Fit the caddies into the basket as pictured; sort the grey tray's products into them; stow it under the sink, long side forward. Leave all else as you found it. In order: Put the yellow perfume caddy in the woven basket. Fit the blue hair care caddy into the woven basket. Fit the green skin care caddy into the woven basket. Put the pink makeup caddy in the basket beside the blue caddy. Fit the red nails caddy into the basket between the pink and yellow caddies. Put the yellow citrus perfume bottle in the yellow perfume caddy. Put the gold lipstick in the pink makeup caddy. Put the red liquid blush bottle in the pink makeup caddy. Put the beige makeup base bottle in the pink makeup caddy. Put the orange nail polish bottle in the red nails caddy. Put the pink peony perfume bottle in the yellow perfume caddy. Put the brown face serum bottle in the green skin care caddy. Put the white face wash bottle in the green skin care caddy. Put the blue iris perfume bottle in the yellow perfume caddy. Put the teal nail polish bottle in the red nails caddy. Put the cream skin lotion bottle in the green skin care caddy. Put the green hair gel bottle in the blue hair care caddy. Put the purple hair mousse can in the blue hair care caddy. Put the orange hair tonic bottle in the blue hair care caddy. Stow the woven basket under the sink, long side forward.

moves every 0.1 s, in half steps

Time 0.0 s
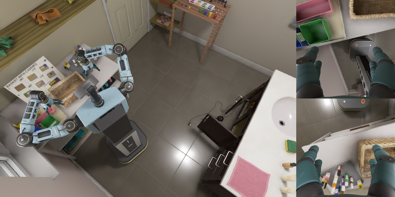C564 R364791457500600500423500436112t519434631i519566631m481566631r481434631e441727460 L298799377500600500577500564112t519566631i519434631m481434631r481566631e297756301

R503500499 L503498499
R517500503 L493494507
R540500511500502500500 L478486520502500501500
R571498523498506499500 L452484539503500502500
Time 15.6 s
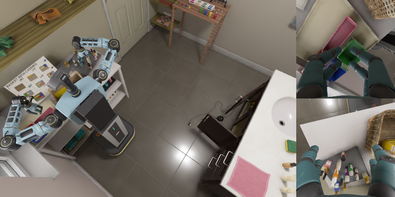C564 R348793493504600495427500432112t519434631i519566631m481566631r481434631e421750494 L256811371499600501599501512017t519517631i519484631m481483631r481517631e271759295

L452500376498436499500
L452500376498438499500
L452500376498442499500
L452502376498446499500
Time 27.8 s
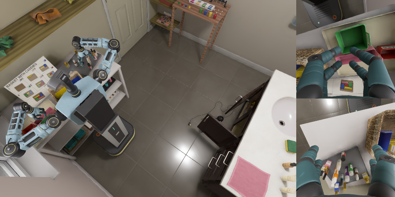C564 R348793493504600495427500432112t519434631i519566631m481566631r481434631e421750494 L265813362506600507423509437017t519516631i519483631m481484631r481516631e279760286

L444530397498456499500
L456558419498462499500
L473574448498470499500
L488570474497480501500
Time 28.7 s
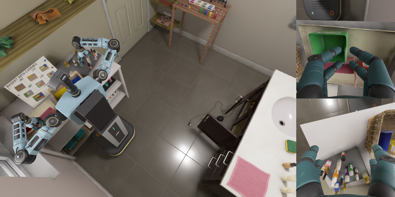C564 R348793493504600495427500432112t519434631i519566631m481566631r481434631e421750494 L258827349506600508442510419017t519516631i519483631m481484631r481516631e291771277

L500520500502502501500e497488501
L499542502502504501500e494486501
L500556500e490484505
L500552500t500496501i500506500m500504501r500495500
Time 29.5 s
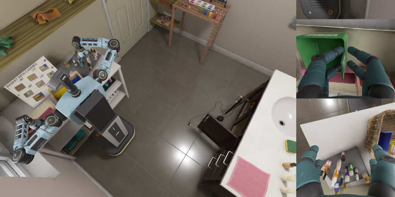C564 R348793493504600495427500432112t519434631i519566631m481566631r481434631e421750494 L258837349505600508441510420005t519510631i519490632m481488631r481511631e290769278

Lt500494500i500501500r500495500
Lt500499500m500505500r500495500
Lt500490495i500517492m500514493r500485493
L501496498t500480488i500532480m500529481r500472482
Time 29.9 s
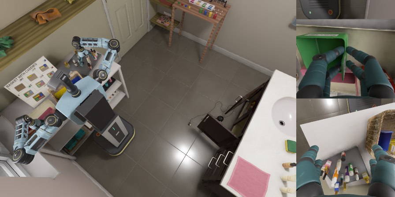C564 R348793493504600495427500432112t519434631i519566631m481566631r481434631e421750494 L258837349505600508441510420000t519507631i519492632m481492632r481507632e290769278

L501478498t500474482i500540469m500538470r500463470
L503454499
L502422501500502500500t500476484m500536471
L504396505500506500500r500465472
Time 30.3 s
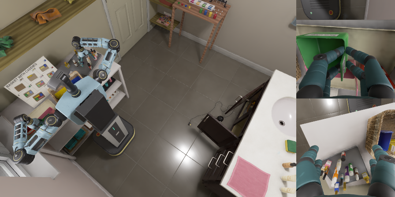C564 R348793493504600495427500432112t519434631i519566631m481566631r481434631e421750494 L258831349505600508440510420000t519505630i519493631m481493631r481506631e291769277

L505382515500520500500
L508380529501534498500
L512388550501548498500
L518400570501558498500
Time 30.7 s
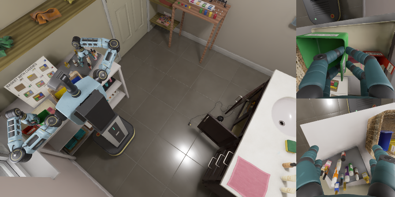C564 R348793493504600495427500432112t519434631i519566631m481566631r481434631e421750494 L259810354507600507428510432000t519505630i519493631m481493631r481506631e286765280

L521420591500566500500
L526442606500572500500e423430586
L529464617501574498500e427428603
L531478620501578498500e435432613
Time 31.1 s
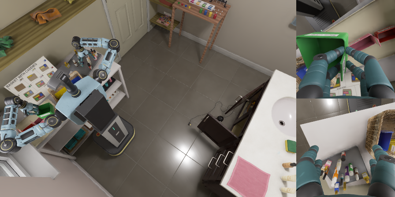C564 R348793493504600495427500432112t519434631i519566631m481566631r481434631e421750494 L263799371509600503406510468000t519505630i519493631m481493631r481506631e272754295

L531490620501580498500e444444621
L532496623503580499500
L532500623503578499500
L532500623503576499500
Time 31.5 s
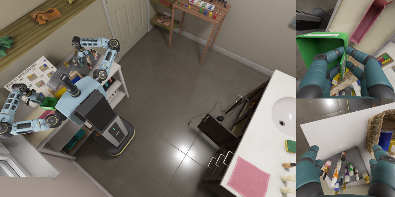C564 R348793493504600495427500432112t519434631i519566631m481566631r481434631e421750494 L268797393511599497402511516000t519505630i519493631m481493631r481506631e263745318

L530500622503572499500
L530500622503568499500
L530500622503562499500
L529502617503554499500t500477485i500539469m500537470e518496626
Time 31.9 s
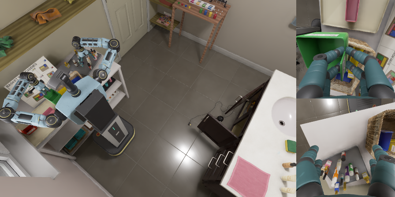C564 R348793494504600495427500432112t519434631i519566631m481566631r481434631e421750494 L273797415509599493417512555000t519505630i519493631m481493631r481506631e262743342

L525512593503542499500
L517522564503528499500
L509520531503516502500
hold
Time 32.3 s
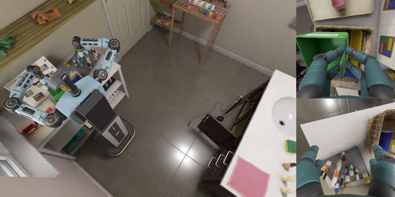C564 R348793494504600495427500432112t519434631i519566631m481566631r481434631e421750494 L277800429508599491431512571000t519505630i519493631m481493631r481506631e265744357

L500502500
hold
hold
L498518499498500496500
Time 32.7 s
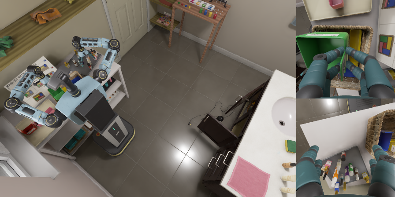C564 R348793494504600495427500432112t519434631i519566631m481566631r481434631e421750494 L277801429507599492431511572000t519505630i519493631m481493631r481506631e265744357

L498542499495502492500
L499572497
L499594497
L499608497
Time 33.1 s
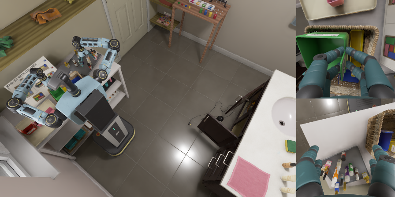C564 R348793494504600495427500432112t519434631i519566631m481566631r481434631e421750494 L277812429511599490432515572000t519505630i519493631m481493631r481506631e264749359

L500612496
L500602496
L502588497
L501568498
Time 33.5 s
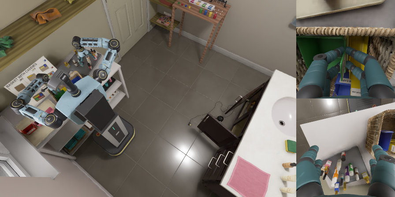C564 R348793494504600495427500432112t519434631i519566631m481566631r481434631e421750494 L277830429511599490432515572000t519505630i519493631m481493631r481506631e263758360

L501550498t500482490i500531478m500530479r500472480
L500528496t500494497i500512494m500511494r500489495
Lt500501500i500499500m500499500r500501500
Lt500503500i500497500m500497500r500503500
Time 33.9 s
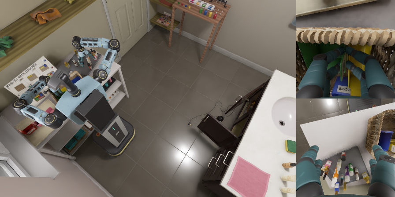C564 R348793494504600495427500432112t519434631i519566631m481566631r481434631e421750494 L277837429511599490432514572000t519507630i519492632m481492631r481507631e263761361

Lt500504500i500495500m500496500r500505500
Lt500508500i500492499m500493499r500508499
Li500494500r500508500
L501498498m500496500r500505500
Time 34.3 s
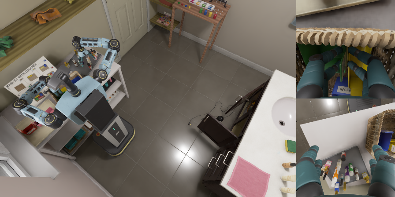C564 R348793494504600495427500432112t519434631i519566631m481566631r481434631e421750494 L277837429511599490432514572013t519514630i519485631m481486631r481514631e263761361

L501494498t500502500m500498500
L501474498i500499500
L501448498
L501412498500498500500
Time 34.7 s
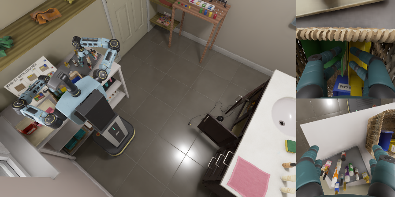C564 R348793494504600495427500432112t519434631i519566631m481566631r481434631e421750494 L277833429511599490432514572016t519516631i519484631m481484631r481516631e263759361

L499388494
L487384475500496500500e498440468
L471398452500494500500e493446446
L451432423500492500500e486468421
